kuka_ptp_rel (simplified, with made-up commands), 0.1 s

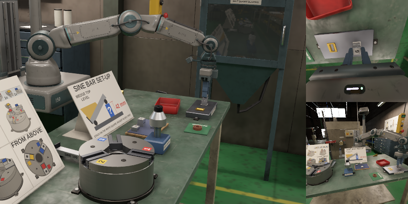R joints -28 69 -17 40 17 72 17, 713 276 74, -1 0 -100, 0 100 0, 23. Torso joints 541. Base. Camera 1014 -1319 519, -31 90 -29, 94 33 4

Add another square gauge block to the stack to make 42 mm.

PTP_REL {A1 0.10, A2 0.33, A3 0.02, A4 -0.46, A5 0.00, A6 0.14, A7 0.03}
GRIP(0.1)
